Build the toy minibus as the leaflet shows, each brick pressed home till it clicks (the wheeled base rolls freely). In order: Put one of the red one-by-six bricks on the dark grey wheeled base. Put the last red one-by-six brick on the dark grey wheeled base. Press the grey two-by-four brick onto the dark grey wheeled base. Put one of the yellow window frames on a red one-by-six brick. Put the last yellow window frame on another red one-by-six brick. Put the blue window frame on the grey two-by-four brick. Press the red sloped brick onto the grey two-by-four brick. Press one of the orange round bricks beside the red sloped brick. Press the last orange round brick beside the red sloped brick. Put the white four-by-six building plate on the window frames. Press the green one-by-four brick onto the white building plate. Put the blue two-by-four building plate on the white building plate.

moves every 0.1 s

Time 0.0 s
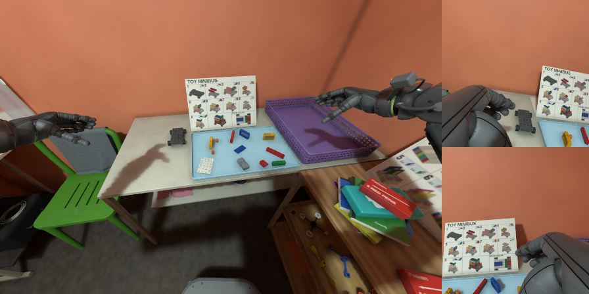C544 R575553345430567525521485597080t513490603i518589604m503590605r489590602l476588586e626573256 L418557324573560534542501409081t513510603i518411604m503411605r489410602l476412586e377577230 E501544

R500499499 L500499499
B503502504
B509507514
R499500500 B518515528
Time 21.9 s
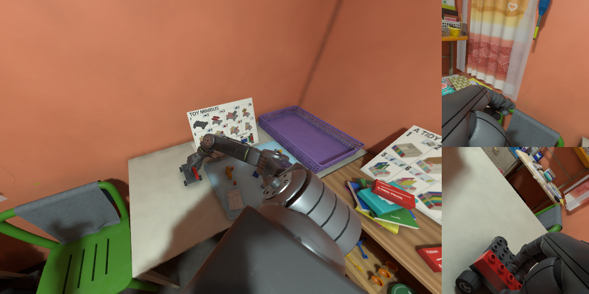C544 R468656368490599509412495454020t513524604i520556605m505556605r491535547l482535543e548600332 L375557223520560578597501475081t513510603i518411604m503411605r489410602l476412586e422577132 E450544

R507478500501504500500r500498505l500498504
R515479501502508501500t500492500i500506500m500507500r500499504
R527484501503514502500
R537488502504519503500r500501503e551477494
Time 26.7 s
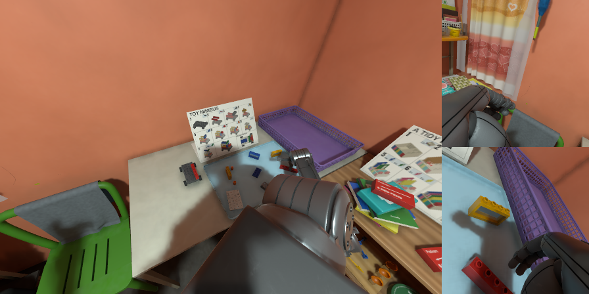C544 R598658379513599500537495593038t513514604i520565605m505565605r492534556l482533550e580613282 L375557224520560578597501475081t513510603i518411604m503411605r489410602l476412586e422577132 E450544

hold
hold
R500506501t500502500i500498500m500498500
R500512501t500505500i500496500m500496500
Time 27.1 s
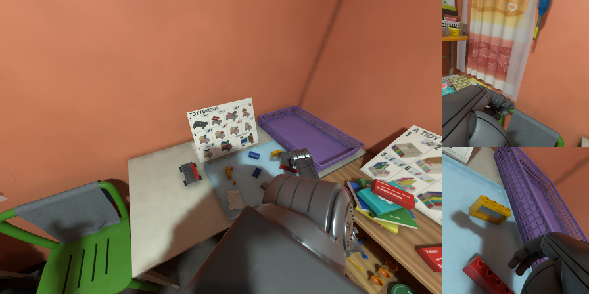C544 R598658379513599500537495593038t513514604i520564605m505564605r492534556l482533550e580613282 L375557224520560578597501475081t513510603i518411604m503411605r489410602l476412586e422577132 E450544

R500516501i500496500m500496500
R500515501501501500500t500504500i500495500m500496500
R500510500t500504500i500496500m500496500
Ri500496500m500496500
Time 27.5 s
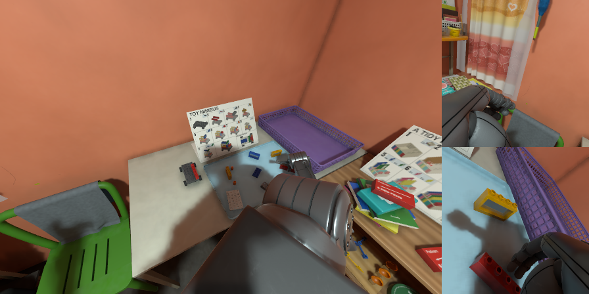C544 R598663379513599500537495593026t513519604i519558605m505559605r492534556l482533550e579614283 L375557224520560578597501475081t513510603i518411604m503411605r489410602l476412586e422577132 E450544

Rt500503500i500496500m500496500
Rt500503500i500496500m500496500
R500500500t500504500i500496500m500496500
Ri500496500m500496500
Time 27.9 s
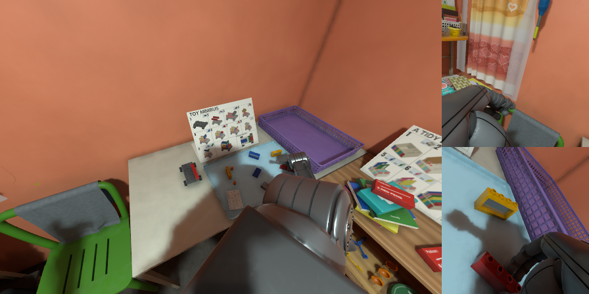C544 R598664379513599501538494593018t513523604i520554605m505554605r492534556l482533550e578615283 L375557224520560578597501475081t513510603i518411604m503411605r489410602l476412586e422577132 E450544

Rt500504500i500496500m500496500
R500500500t500504500i500495500m500496500
Rt500504500i500495500m500496500
Rt499500500i500499500m500499500
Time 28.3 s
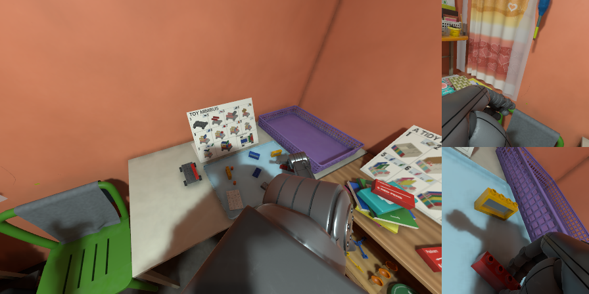C544 R598663379513599501538494593013t513525605i520550606m505551605r492534556l482533550e578615283 L375557224520560578597501475081t513510603i518411604m503411605r489410602l476412586e422577132 E450544

R500498500t500505499i500498499m500498499r500500499
R500496500t501510497i499497498m500497498r500500498l500500498
R500493500t501513496i499495498m500495498r500500497
R501490500
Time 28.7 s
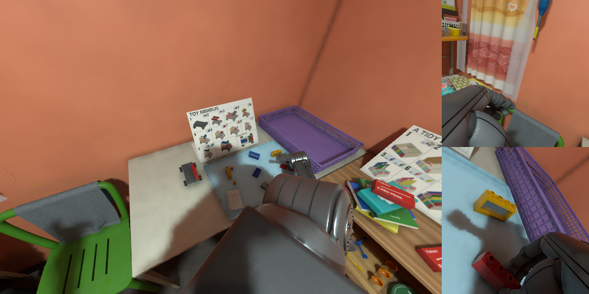C544 R598662379513599501538494592011t513526604i520550605m505551605r492534554l482533548e579615283 L375557224520560578597501475081t513510603i518411604m503411605r489410602l476412586e422577132 E450544

R501490499i499493499m499494498r500500498l501500498
R501491500t501511497i499493498r500500498
Rr500500498l501501498
R500497500r500500498l500500498
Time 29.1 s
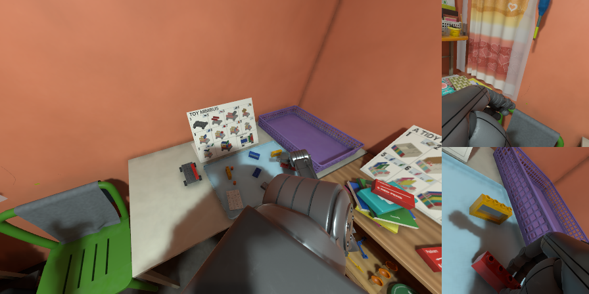C544 R598660379513599501538494593011t513526604i519550605m505550605r492534551l483533546e579614282 L375557224520560578597501475081t513510603i518411604m503411605r489410602l476412586e422577132 E450544

hold
Rt501512496r500500498l500500498
hold
hold
R499489499500499500500r500501498l500501499
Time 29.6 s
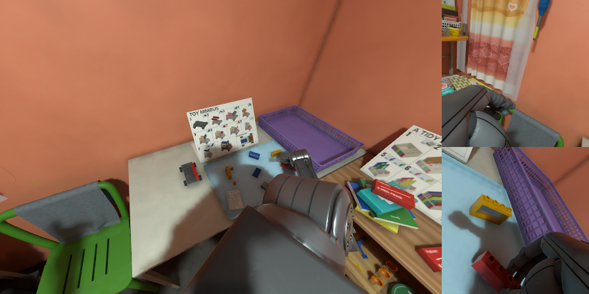C544 R598660379513599501538494593011t513526604i519550605m505550605r492533549l482533544e579614282 L375557224520560578597501475081t513510603i518411604m503411605r489410602l476412586e422577132 E450544

R496479499500498500500
R485470498502492499500
R473467496504486499500
R462470494506481498500
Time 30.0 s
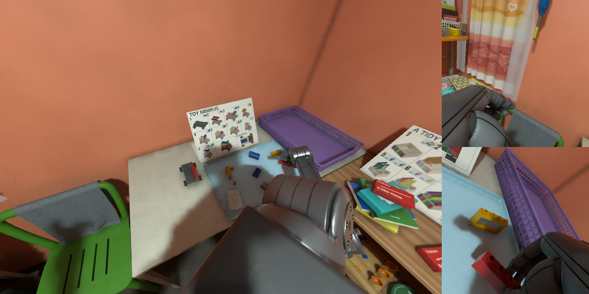C544 R594652379514599503531493595011t513526604i519550605m505550605r492534548l482534543e581613280 L375557224520560578597501475081t513510603i518411604m503411605r489410602l476412586e421577132 E450544

R457475493507478498500
R454481493508476497500e509494480
R453485493508475498500
R452488493508475498500
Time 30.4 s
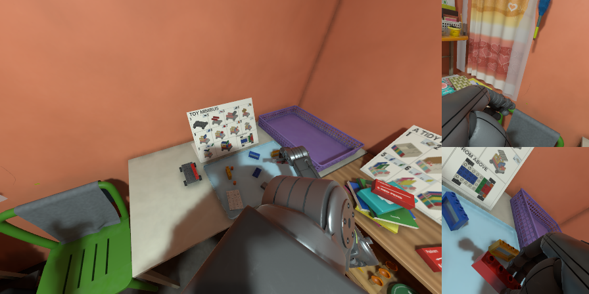C544 R583645377515598513511485598011t513526604i519550605m505550605r492534548l482534543e584611274 L375557224520560578597501475081t513510603i518411604m503411605r489410602l476412586e422577132 E450544

R452490493507475498500
R451492493507475498500
R451493493506475498500
R451494493505475498500
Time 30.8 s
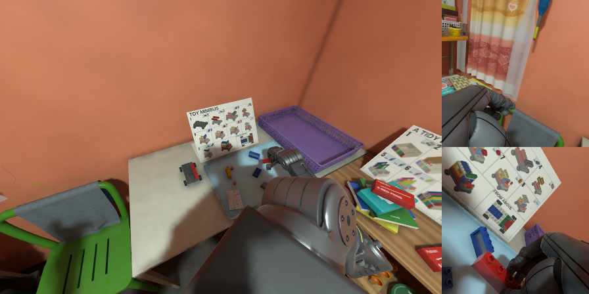C544 R567642376513596525484478596011t513526604i519550605m505550605r492534548l482534543e586609271 L375557224520560578597501475081t513510603i518411604m503411605r489410602l476412586e422577132 E450544

R450494493505475498500
R450495494504474498500
R449496494503474498500
R449497493502474498500
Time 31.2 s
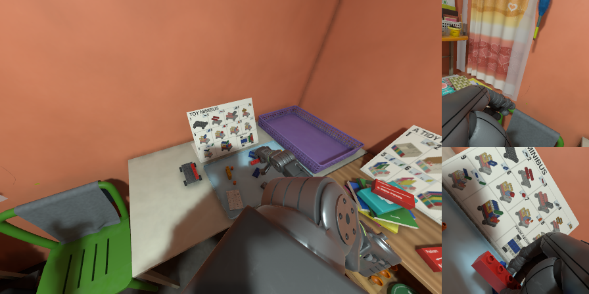C544 R549640374508594533455474585011t513526604i519550605m505550605r492534548l482534543e590605273 L375557224520560578597501475081t513510603i518411604m503411605r489410602l476412586e422577132 E450544

R449497493502474498500
R448497494502474497500
R448498494501474497500
R447498494500474497500
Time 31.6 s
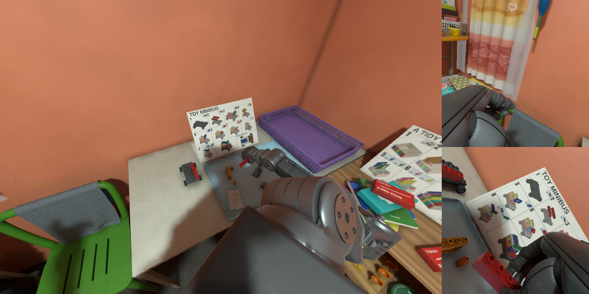C544 R533639372501593536432474569011t513526604i519550605m505550605r492534548l482534543e593601281 L375557224520560578597501475081t513510603i518411604m503411605r489410602l476412586e422577132 E450544

R447499494499474497500
R446499494499474497500
R446500494498474497500
R446501494498474496500
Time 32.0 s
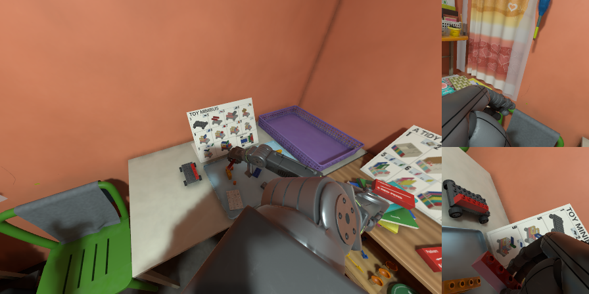C544 R516639370495594535415478548011t513526604i519550605m505550605r492534548l482534543e593595295 L375557224520560578597501475081t513510603i518411604m503411605r489410602l476412586e422577132 E450544

R446501495497474496500
R446501495497474496500
R446502494496475496500
R447502495496475495500
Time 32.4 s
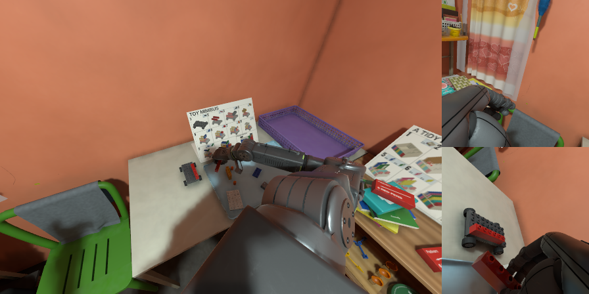C544 R498640368490595530404483523011t513526604i519550605m505550605r492534548l482534543e588587314 L375557223520560578597501475081t513510603i518411604m503411605r489410602l476412586e422577132 E450544

R449503496496476495500
R451503498496476494500
R451504498495476495500
R449505496495475495500
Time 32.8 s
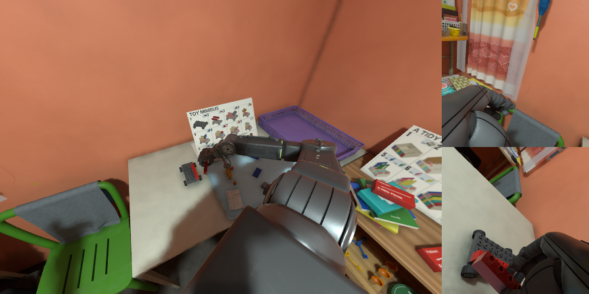C544 R482641366490597523401490498011t513526604i519550605m505550605r492534548l482534543e575585328 L375557223520560578597501475081t513510603i518411604m503411605r489410602l476412586e422577132 E450544

R447507494494474496500
R447509494494475496500
R449512494494476496500
R456517495496479497500
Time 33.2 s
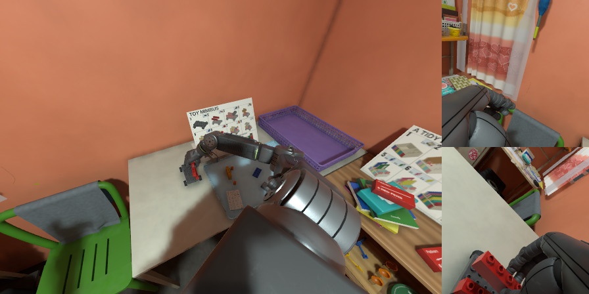C544 R466645365490599513404494472011t513526604i519550605m505550605r492534548l482534543e556596332 L375557223520560578597501475081t513510603i518411604m503411605r489410602l476412586e422577132 E450544

R466521495497483498500
R479523496
R490521497
R497514499500498500500
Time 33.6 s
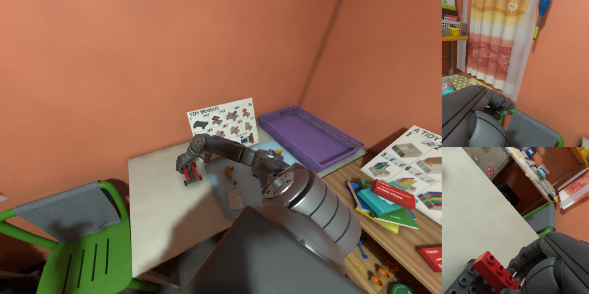C544 R457652363490599509409495458011t513526604i519550605m505550605r492534548l482534543e543600332 L375557223520560578597501475081t513510603i518411604m503411605r489410602l476412586e422577132 E450544

hold
R501503500
hold
hold
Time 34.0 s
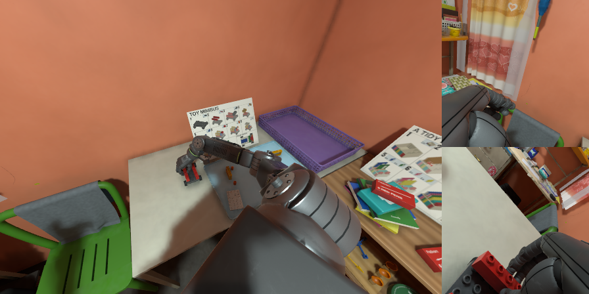C544 R457654363490599509410495457011t513526604i519550605m505550605r492534548l482534543e542601332 L375557223520560578597501475081t513510603i518411604m503411605r489410602l476412586e422577132 E450544

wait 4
R501498499
hold
hold
R501499500
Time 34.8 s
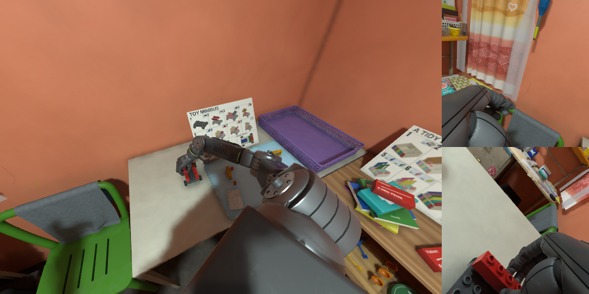C544 R457654363490599509410495457011t513526604i519550605m505550605r492534548l482534543e542601332 L375557223520560578597501475081t513510603i518411604m503411605r489410602l476412586e422577132 E450544

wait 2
R501501500500500501500
R502502500499500502500
R502504500
R502505500
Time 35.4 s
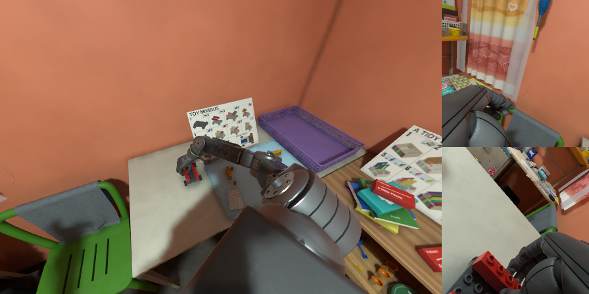C544 R457654363489599508410493457011t513526604i519550605m505550605r492534548l482534543e542601331 L375557223520560578597501475081t513510603i518411604m503411605r489410602l476412586e422577132 E450544

R501505500
hold
hold
hold
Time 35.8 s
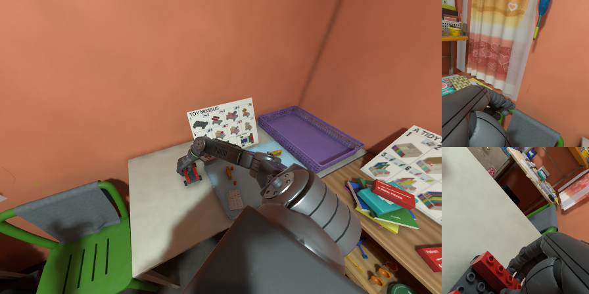C544 R457656364489599508410493458011t513526604i519550605m505550605r492534548l482534543e542602331 L375557223520560578597501475081t513510603i518411604m503411605r489410602l476412586e422577132 E450544

hold
R501499500
R501497500
R501497499499500501500
hold
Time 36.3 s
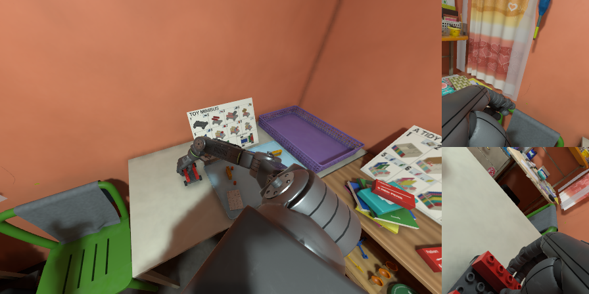C544 R457655364489599508410493458011t513526604i519550605m505550605r492534548l482534543e542602331 L375557223520560578597501475081t513510603i518411604m503411605r489410602l476412586e422577132 E450544

R501500499
R501501499499500501500
R500502500t500511497m501494497r500501499l500501499
R500502500
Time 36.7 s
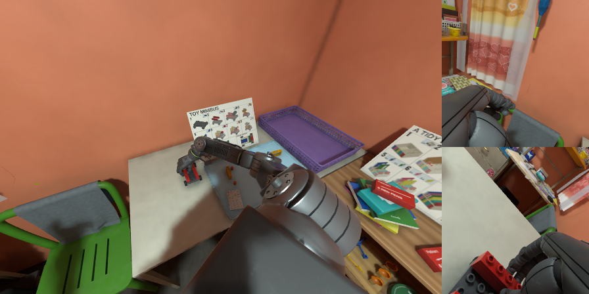C544 R457655363488599507410492458011t513526604i519550605m505550605r492534548l482534543e542602331 L375557223520560578597501475081t513510603i518411604m503411605r489410602l476412586e422577132 E450544

hold
R501501499
hold
hold
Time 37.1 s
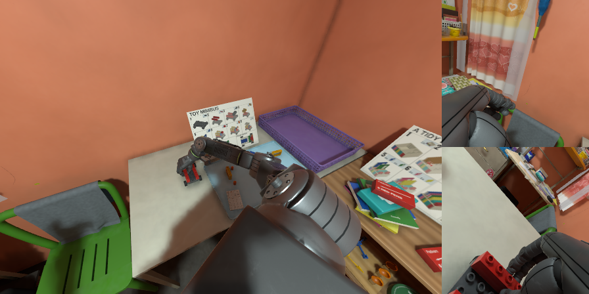C544 R457656363487599506410491458011t512526604i519549605m506549605r492535547l482535542e541602331 L375557223520560578597501475081t513510603i518411604m503411605r489410602l476412586e422577132 E450544

hold
hold
R501503500500500501500t501516495i499492497m499494497r499501500l500500501
R501505500499500502500t503528488i498486494m498488494r499501501
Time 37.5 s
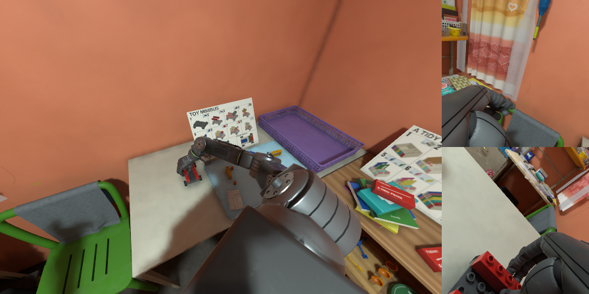C544 R457656364487599506410491458011t512526604i520549605m506549604r492536547l482535543e541602331 L375557223520560578597501475081t513510603i518411604m503411605r489410602l476412586e422577132 E450544

R500507500t505537480i497481491m498483491
R500509500499500502500t505538479m499483490
R500510499499500502500i497481491m499483490r500500499
R500511499499500502500
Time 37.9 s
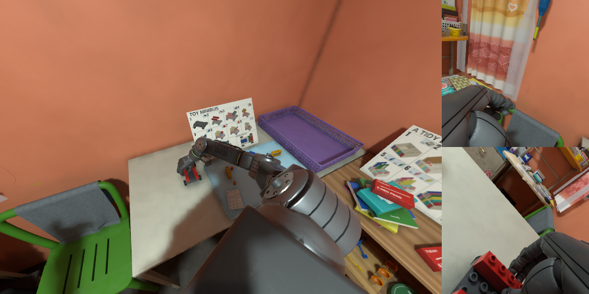C543 R456657364484599506410488458009t511527604i517549605m505549604r491536548l481535543e541603331 L375557224520559578597501475081t513510603i518411604m503411605r489410602l476412586e421577133 E450544

R500512499499499502500t507536480
R500512499
R500511499499499501500
hold
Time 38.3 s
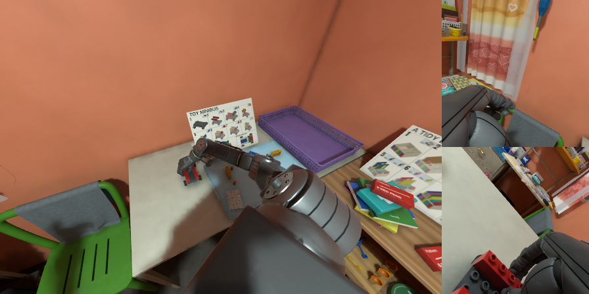C543 R456657365482598505410486458009t512527604i517549605m506549604r491536547l481535543e540604331 L375557224520559578597501475081t513510603i518411604m503411605r489410602l476412586e421577133 E450544

R500508499499500499500
R500505499500500497500
R500503499501500496500
R499502499501500496500
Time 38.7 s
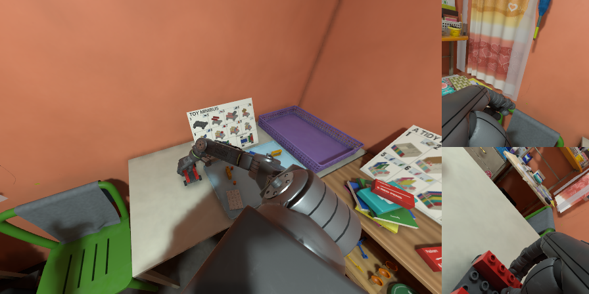C543 R457657364485599506410489458009t512527604i517549605m506549604r491536547l481535543e541603331 L375557224520559578597501475081t513510603i518411604m503411605r489410602l476412586e422577133 E450544

R500502499501500497500
hold
hold
hold
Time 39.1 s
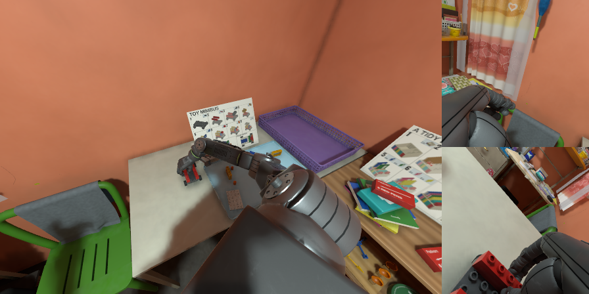C544 R457657364487599507410491458009t512527604i517549605m506549604r491536547l481535543e541603331 L375557224520560578597501475081t513510603i518411604m503411605r489410602l476412586e422577132 E450544

hold
Rm498484491
R500502499t502519494i500491497m499492497
R500501499t500499500i500500501m501500500
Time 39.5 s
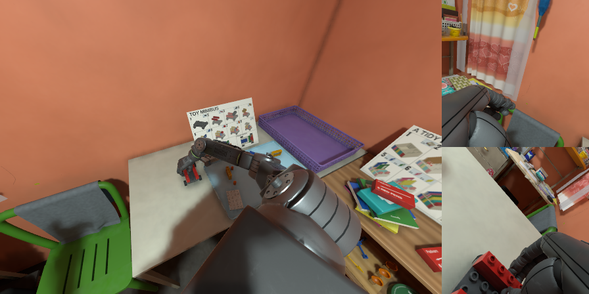C544 R457657364487599507410491458010t512526604i518549605m505549604r491536547l481535543e541603331 L375557223520560578597501475081t513510603i518411604m503411605r489410602l476412586e422577132 E450544

Ri500501500m501501500
R500500499t500499500i499502500m501502500
Rt500499499i499502499m500502499
R501498499t500498500i499503500m501503500
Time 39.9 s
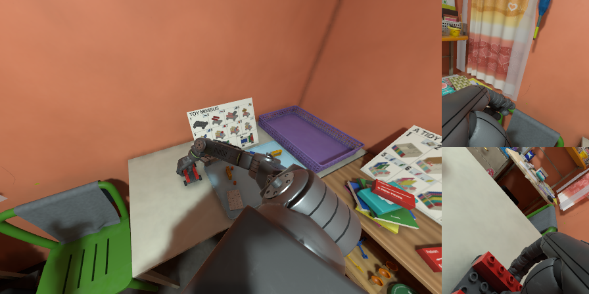C544 R457657363487599506410491458015t512524604i517551605m506551604r491536547l481535543e541603330 L375557223520560578597501475081t513510603i518411604m503411605r489410602l476412586e422577132 E450544

R501492499t501496500i501505500m500505500r500499503l500500501
R501486499i501505500l501498503
R501483500t501498500i501504500m499504501r500499506l501497504
R501484500t501500500i501502500r500499504l501498504
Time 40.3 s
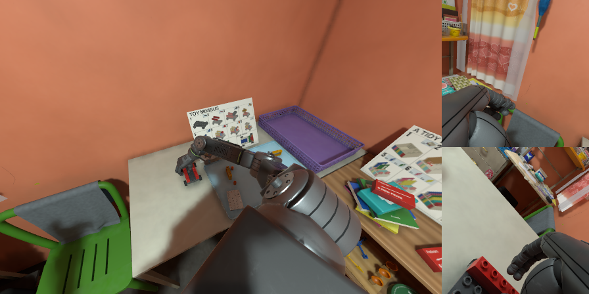C544 R457653363487599507410491458023t512520604i518556605m506556605r491535551l482533546e542602331 L375557223520560578597501475081t513510603i518411604m503411605r489410602l476412586e422577132 E450544

Rt500501500i502501500r500500503l500500503
R501494499r500500502l500500502
hold
Rl500500501
